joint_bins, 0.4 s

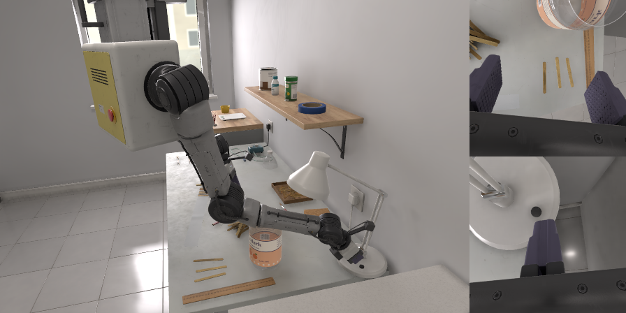R joints 14 -4 49 73 5 -44 151, 478 -494 86, 57 -26 -78, -43 -91 -1, 0. L joints 42 10 -93 116 30 -80 60, 262 -115 264, 14 -37 -92, -70 -69 17, 94. Torso joints 560. Base. Camera -315 -914 791, 55 75 -37, 79 -61 -4

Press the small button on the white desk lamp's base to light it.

136 132 128 113 124 135 129 0 128 128 128 128 128 128 128 255 128 128 128 128
